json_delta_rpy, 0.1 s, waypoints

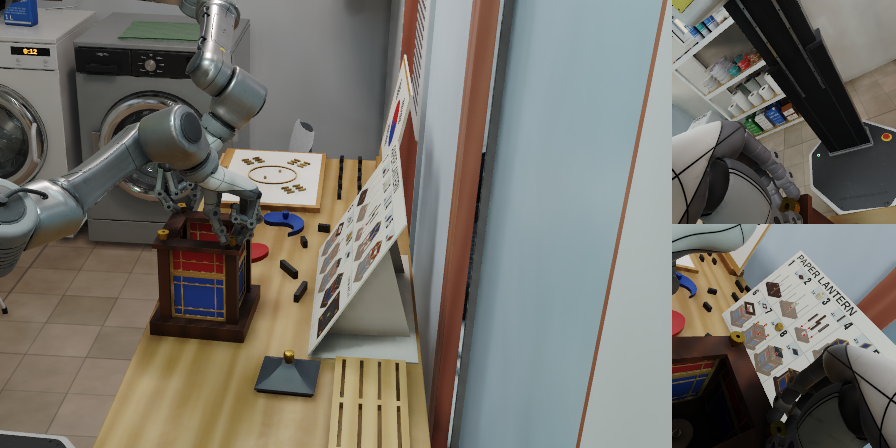R 582 -61 198, -1 0 -100, 80 60 -1, 8, tips 17 38 133, 27 64 136, 7 62 134, -11 45 62. L 466 64 197, 0 -1 -100, 91 42 0, 9, tips 17 -38 134, 26 -63 135, 7 -63 135, -11 -45 61. Base. Camera 848 -1397 842, -6 91 -41, 100 9 4

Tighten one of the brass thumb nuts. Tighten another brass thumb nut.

{"right": {"position": {"x": -0.5, "y": 1.1, "z": -0.7}, "rotation": {"roll": 0.2, "pitch": -0.9, "yaw": -24.6}, "grip": 0.00, "thumb": {"thumb_x": -0.1, "thumb_y": 13.7, "thumb_z": -3.9}, "index": {"index_x": -2.9, "index_y": -8.2, "index_z": -3.0}, "middle": {"middle_x": 0.1, "middle_y": -4.1, "middle_z": -1.0}, "ring": {"ring_x": 0.0, "ring_y": 2.2, "ring_z": -1.4}}, "left": {"position": {"x": 0.3, "y": -0.2, "z": 0.8}, "rotation": {"roll": 0.8, "pitch": 0.2, "yaw": -24.6}, "grip": 0.00, "thumb": {"thumb_x": 0.2, "thumb_y": -14.8, "thumb_z": -5.2}, "index": {"index_x": -1.8, "index_y": 7.6, "index_z": -2.8}, "middle": {"middle_x": -0.2, "middle_y": 8.0, "middle_z": -3.3}, "ring": {"ring_x": 0.0, "ring_y": -1.5, "ring_z": -0.4}}, "base": {"forward": 0.2, "left": 0.0, "turn_left": 0.0}}
